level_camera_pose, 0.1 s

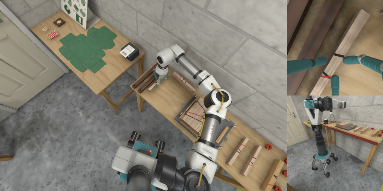R 116 921 480, 0 100 0, 71 0 -70, 34, tips 0 -23 199, 20 12 199, -20 12 199. Base. Head 20 69. Camera 1783, 0 93 36, 100 0 0
R529730370500600500571500430034t500500500i500500500m500500500 B500500500 E500500

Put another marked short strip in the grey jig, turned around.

R529730370500600500571500430031t500506500i498499500m502499500
